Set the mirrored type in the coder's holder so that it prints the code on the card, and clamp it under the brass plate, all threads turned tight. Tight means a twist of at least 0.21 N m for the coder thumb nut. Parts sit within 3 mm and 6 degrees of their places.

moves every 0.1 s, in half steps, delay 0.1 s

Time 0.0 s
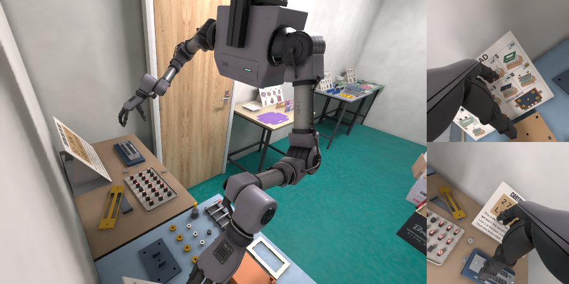C530 R404622496500600500423500436096t515488623i526605624m505606625r484606622l460602603e462540576 L508634315500600500577500563096t515512623i526395624m505394625r484394622l460398603e583592389

hold
Rm500498500
Rm500481499r501490501l500498501
Rm500456485r504458494l505476507
Rm500445462r505437467l511447495
Ri500499500m500459456r503449447l512440467
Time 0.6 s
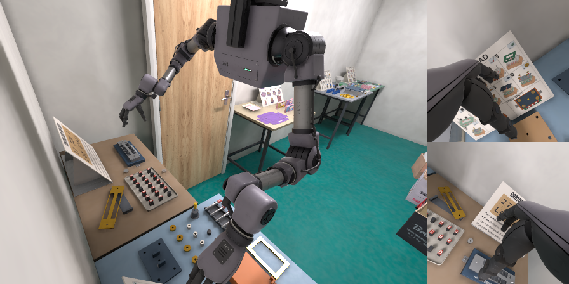C530 R404622496500600500423500437086t515488623i526605624m505572617r487577620l464587609e462540576 L508634315500600500577500563096t515512623i526395624m505394625r484394622l460398603e583592389

Rm500483469r501478457l507462454
Rm500496487r500496479l501490466
Ri500501500m500499494r500499493l499502485
Ri500499501m500500496r500501495l500501494
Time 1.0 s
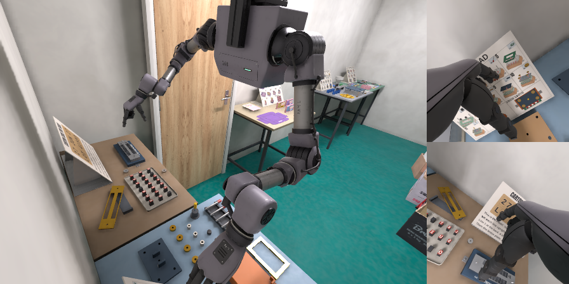C530 R404622496500600500423500437071t515488623i526604625m505544579r489540571l473536566e462540576 L508634315500600500577500563096t515512623i526395624m505394625r484394622l460398603e583592389

R484490494500502500500t500503501i499492501m500500497r500501497l500500496 L500484500
R460476482500506500500t500507501i499488501 L500456500
R434462471500508500500t500510501i499488500 L500428498
R422454465500510500500t500511501i499490500 L500410498
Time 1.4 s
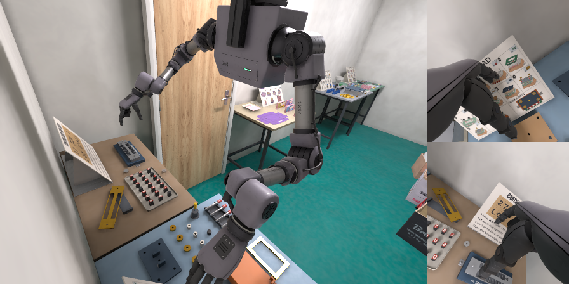C530 R398618494500600500421500439061t515493624i525594626m505544575r489540566l473538559e461543575 L508628315500600500577500564096t515512623i526395624m505394625r484394622l460398603e584591388

R414448461500512502500t500510500i499490500 L498404500
R412448459500512502500t500511500i499489500 L500406500
R416450459502512500500t500511500i499489500 L500424500
R418450463502512500500t500511500i499489500 L500448498
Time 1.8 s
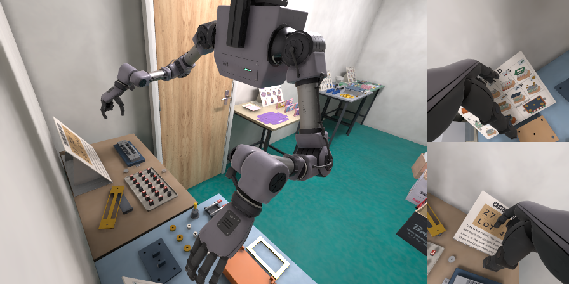C530 R380608486500600500416500445041t515506625i524581626m505544574r489540566l473538559e458561562 L509608315500600499577500564096t515512623i526395624m505394625r484394622l460398603e587587380

R432458469500508502500t500510500i499489500 L500472500
R452470478500506502500t500509500i499489500
R472484488t500508500i500495500
R488494496t500509500i500495500
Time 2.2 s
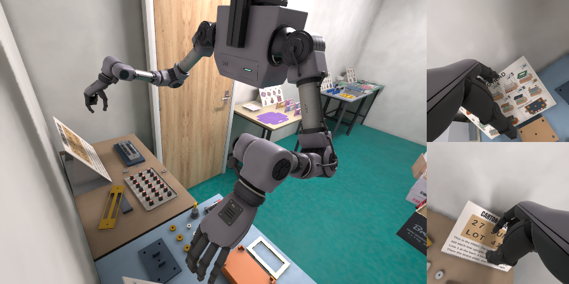C530 R367600480500600499413500450022t515518625i522567626m505544574r489540566l473538559e450572543 L509603315500600500577500564096t515512623i526395624m505394625r484394622l460398603e588585376

Rt500509500
Rt500503499i499493499m500500499r500500499
Rt500501500i500499500m500500499
Rt500502500m500499500 B497499502
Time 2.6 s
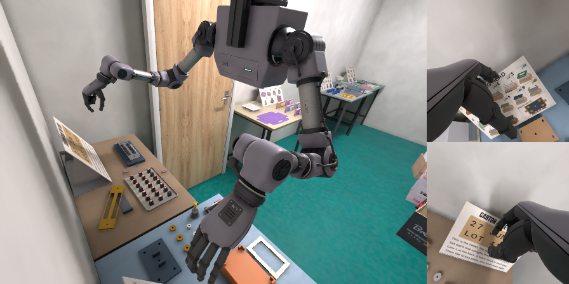C530 R366600480500600500413500450012t515526624i522562625m505544574r489540566l473538559e450572541 L509603315500600500577500563096t515512623i526395624m505394625r484394622l460398603e588585376

Rt500504499i500499499m500499500 B489498509
Rt500503500i500501500m500500501r500500501 B479496518
Rt500501500 L502502502 B468493526
B458490534
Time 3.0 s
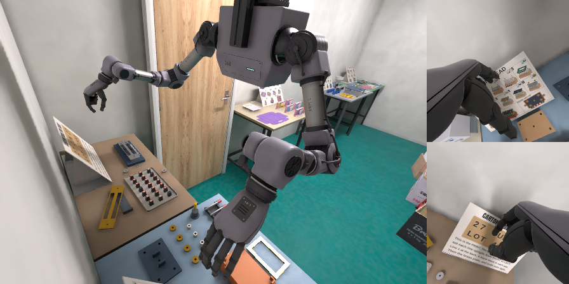C530 R369600478500600500415500447009t515529624i522563625m505543574r489540566l473538559e451572542 L518603318500600500575500566096t515512623i526395624m505394625r484394622l460398603e593585381

B450488541
B444487546
B438485551
B436484553
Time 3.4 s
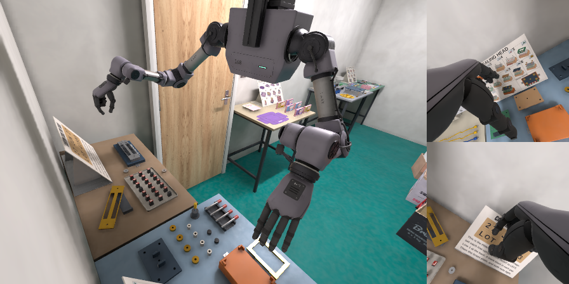C530 R383600475500600500422500437010t515529624i522564626m505543575r489540566l473538559e455572547 L550603335500600500566500575096t515512623i526395624m505394625r484394622l460398603e614585404

B434483555
B434483555
B436484553
B440485550
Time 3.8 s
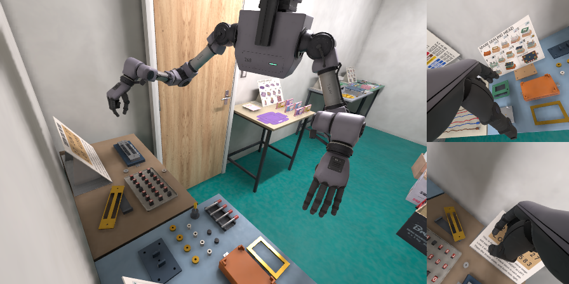C530 R398600473500600500432500427010t515529624i522564626m505543575r489540566l473538559e459572556 L583603358500600500555500584096t515512623i526395624m505394625r484394622l460398603e640585440

B446487545
B452489540
B460491533
B471493524
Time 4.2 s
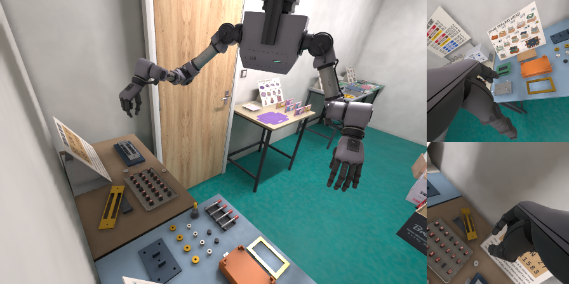C530 R414600474500600500444500417010t515529624i522564626m505543575r489540566l473538559e462572564 L614603387500600500542500591096t515512623i526395624m505394625r484394622l460398603e657585474

B482496515
B492498507
hold
hold
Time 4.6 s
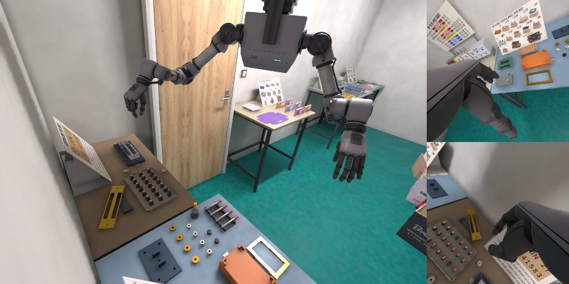C530 R418600474500600500447500415010t515529624i522564626m505543575r489540566l473538559e463572567 L621603396500600500538500592096t515512623i526395624m505394625r484394622l460398603e662585487

hold
hold
hold
hold
R500506500 L500506500
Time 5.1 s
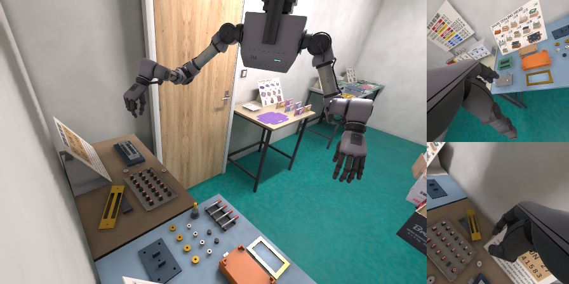C530 R418600474500600500447500415010t515529624i522564626m505543575r489540566l473538559e463572567 L621603395500600500538500592096t515512623i526395624m505394625r484394622l460398603e661585487

R500516500e500516500 L500516500e500516500
R500528500e498530499 L500528500e501530498
R500540500e498540499 L500538500e501540498
R500546500e503544499 L500546500e499542502
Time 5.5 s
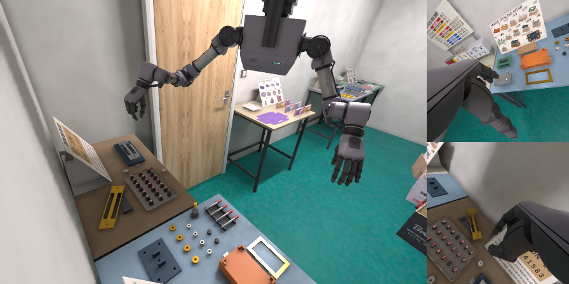C530 R418603474500600500447500415010t515529624i522564626m505543575r489540566l473538559e463576567 L621607396500600500538500592096t515512623i526395624m505394625r484394622l460398603e661588487

R500554500e504546500 L500554500e497544505
R500550500e504546500 L500550500e498544504
R500540500e500540500 L500538500e500540500
R500538500e500540500 L500538500e500540500
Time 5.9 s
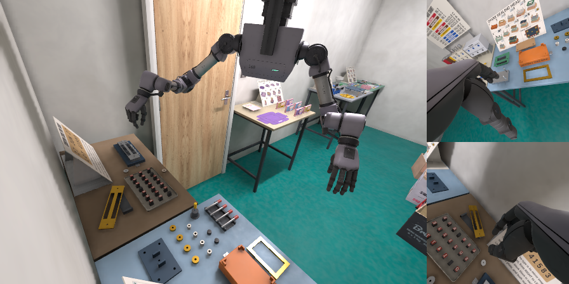C530 R418615474500600500447500415010t515529624i522564626m505543575r489540566l473538559e464585567 L621618395500600500538500592096t515512623i526395624m505394625r484394622l460398603e661598488

R500542500e500542500 L500542500e500542500
R502540501e500542500 L500540500e501542498
R500540500e500542500 L500540500e501542498
R500540500e500542500 L500540500e500542500
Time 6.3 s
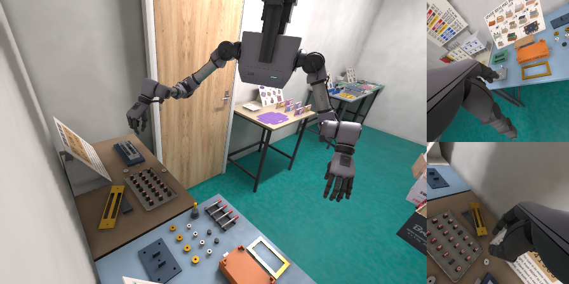C530 R418622474500600500447500415010t515529624i522564626m505543575r489540566l473538559e463594567 L621626396500600500538500592096t515512623i526395624m505394625r484394622l460398603e661607488

R500542500e500542500 L500542500e500542500
R500542500e500542500 L500542500e500542500
R500542500e500542500 L500542500e500542500
R500542500e500542500 L500542500e500542500
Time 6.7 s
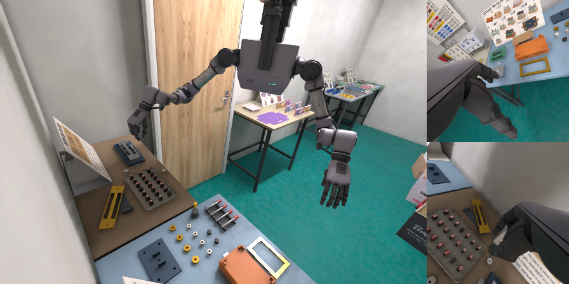C530 R418632474500600500447500415010t515529624i522564626m505543575r489540566l473538559e463603567 L621636395500600500538500592096t515512623i526395624m505394625r484394622l460398603e661615488

R500540500e500542500 L500540500e500542500
R500542500e500542500 L500542500e500542500
R500536500e497540501 L500536500e501540498
R500528500e495534502 L500528500e505536496
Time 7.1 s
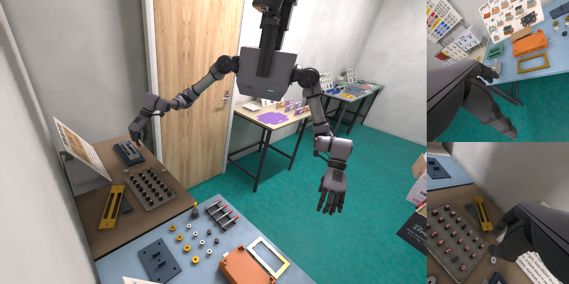C530 R418641474500600500447500415010t515529624i522564626m505543575r489540566l473538559e463612567 L621645395500600500538500592096t515512623i526395624m505394625r484394622l460398603e661624488

R500514500e495522502 L500514500e505522496
hold
hold
hold
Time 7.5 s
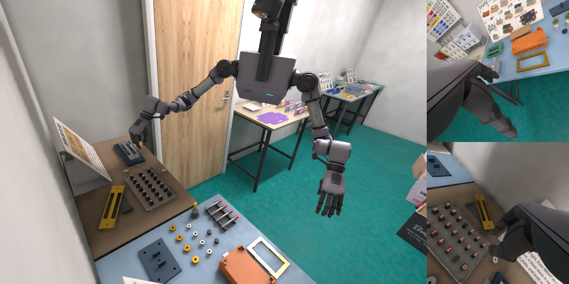C530 R418643474500600500447500415010t515529624i522564626m505543575r489540566l473538559e462616567 L621647395500600500538500592096t515512623i526395624m505394625r484394622l460398603e662629487

hold
R500502500 L500502500
R501502503
R502502505500502500500
R502502505
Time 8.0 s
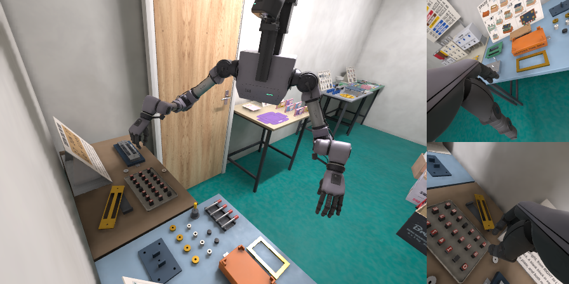C530 R418644474500600500447500415010t515529624i522564626m505543575r489540566l473538559e462616567 L621647395500600500538500592096t515512623i526395624m505394625r484394622l460398603e662629487

hold
hold
hold
R502520492500510500500
R507540481500520500500
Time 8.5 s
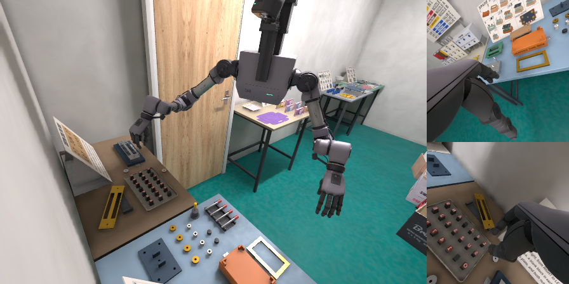C530 R418644475500600500446500416010t515529624i522564626m505543575r489540566l473538559e462616568 L621647395500600500538500592096t515512623i526395624m505394625r484394622l460398603e661629487

R513560471500528500500
R514568469500534500500
R515572467500536500500
R515572467502536501500
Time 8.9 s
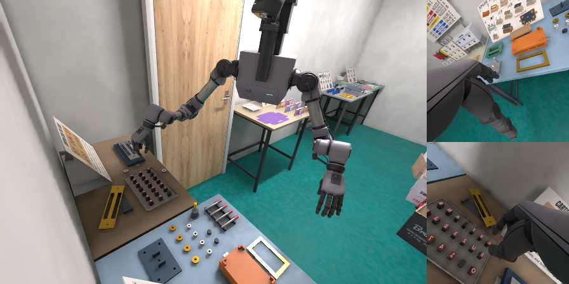C530 R420655470500600500431500427010t515529624i522564626m505543575r489540566l473538559e475627557 L621647395500600500538500592096t515512623i526395624m505394625r484394622l460398603e661629487

R513574466502536501500
R513574466501536503500
R512578472499530502500
R511580479499522502500
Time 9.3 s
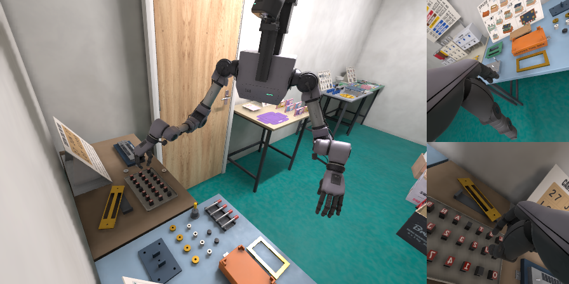C530 R422670463500600500415500448010t515529624i522564626m505543575r489540566l473538559e488633543 L621647395500600500538500592096t515512623i526395624m505394625r484394622l460398603e661629487

R504566488500514500500
R503544495
R498520499
R500508500
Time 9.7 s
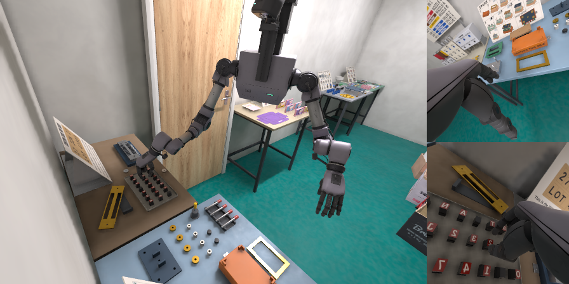C530 R424683460501600500409501458010t515529624i522564626m505543575r489540566l473538559e494634537 L621647395500600500538500592096t515512623i526395624m505394625r484394622l460398603e661629487

hold
hold
R501512503t500501500i500498500
R501524503t500504500i500495500
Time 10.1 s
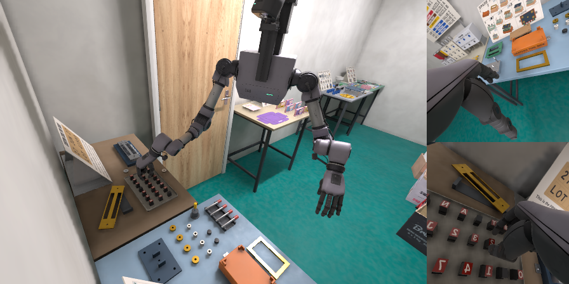C530 R424685460500600500409500458010t515529624i522564626m505543575r489540566l473538559e494634536 L621647395500600500538500592096t515512623i526395624m505394625r484394622l460398603e661629487

R501522503
R500510500t500504500i500495500
Rt500501500i500499500
R500496500t500504499i499495498m500500499r500500499
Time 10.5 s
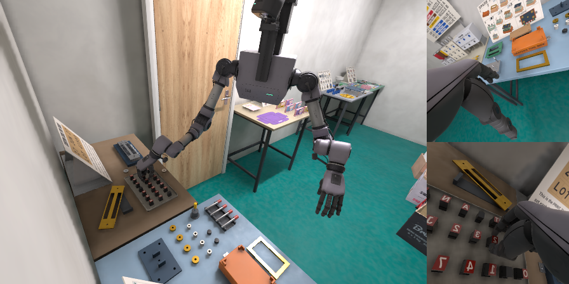C530 R424688460500600500409500458005t515532624i522560626m505543575r489540566l473538559e494634536 L621647395500600500538500592096t515512623i526395624m505394625r484394622l460398603e661629487

R502474501t501509497i499491496m500500497r500500497l500500497
R498448504t501510497i499490496
R484430518m500500497r500500497
R469432538m500500497r500500497l500500498
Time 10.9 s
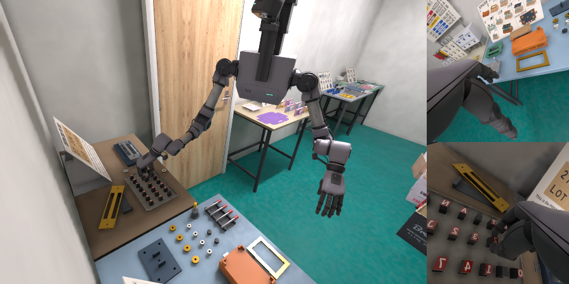C530 R424683460500600500409500458003t514533624i521558625m505543572r489540564l473538557e494634537 L621647395500600500538500592096t515512623i526395624m505394625r484394622l460398603e661629487

R452456561500502500500m500500497r500500497l500500498
R440482577m500500497r500500497l500500498
R433496585m500500497r500500497l500501498
R432498586500502500500
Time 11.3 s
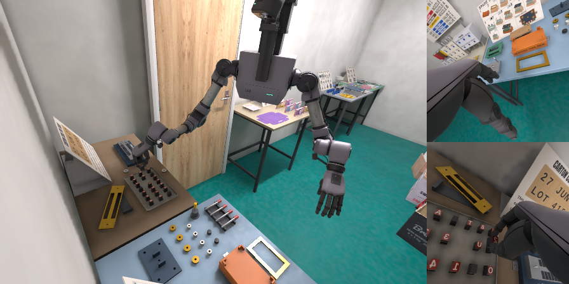C530 R415673472500600500409500458003t514533624i521558625m505543569r489540560l473538555e484632549 L621647395500600500538500592096t515512623i526395624m505394625r484394622l460398603e662629487

R435500586t503510497m500500497r500501497l500501498
R435502586
R433500585499502502500m500500497l500501498
R432500586m500501498r500501499
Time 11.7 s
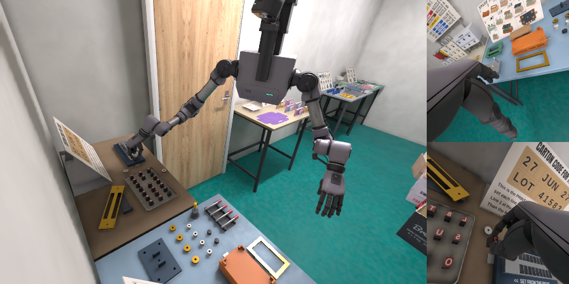C530 R403673488500600500409500459003t514533624i521558625m505544566r488541557l473539553e472625567 L621647395500600500538500592096t515512623i526395624m505394625r484394622l460398603e662629487

R432500586500502500500
R432500586
R433498585500502500500
R435500586
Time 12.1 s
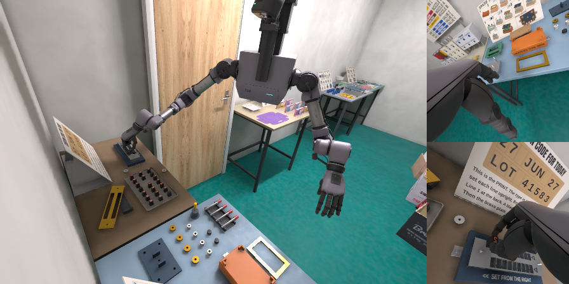C530 R386673508500600499408500460003t515533624i521559625m505544563r488542556l472540551e462612580 L621647396500600500538500592096t515512623i526395624m505394625r484394622l460398603e662629487

R434500587
R434500583500502500500
R439504579
R445512571499502502500
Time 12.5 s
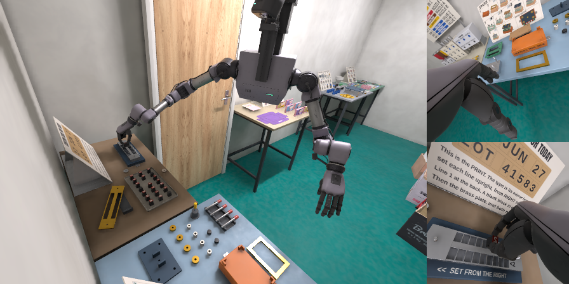C530 R373673527500600499408500461003t515533624i521559625m505544563r488542556l472540551e456602587 L621647396500600500538500592096t515512623i526395624m505394625r484394622l460398603e662629487

R463522549
R485530519
R499522502
R500508500
